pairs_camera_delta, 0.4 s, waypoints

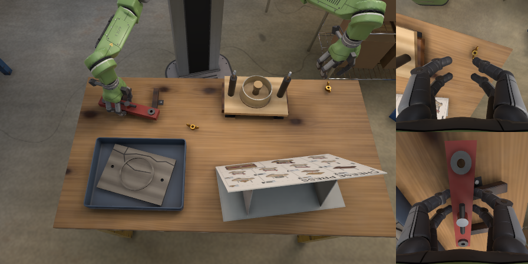R -296 -104 1077, 1 42 91, 27 -87 40, 37, tips 18 -26 147, 18 27 147, -18 27 147, -18 -26 147. L 487 -226 1013, 2 42 91, 98 -20 8, 37, tips 18 27 147, 18 -27 147, -18 -27 147, -18 27 146. Base. Camera 1790, -2 -42 -91

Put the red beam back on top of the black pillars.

R: position x=+0 y=+0 z=-1 grip=-19 thumb thumb_x=+0 thumb_y=+37 thumb_z=-19 index index_x=+0 index_y=-51 index_z=-31 middle middle_x=+0 middle_y=-51 middle_z=-31 ring ring_x=+0 ring_y=+50 ring_z=-31 | L: position x=+0 y=+0 z=+0 grip=+1 thumb thumb_x=+0 thumb_y=+1 thumb_z=+0 index index_x=+0 index_y=+0 index_z=+0 middle middle_x=+0 middle_y=+0 middle_z=+0 ring ring_x=+0 ring_y=+0 ring_z=+0 | base forward=+0 left=+0 turn_left=+0.0
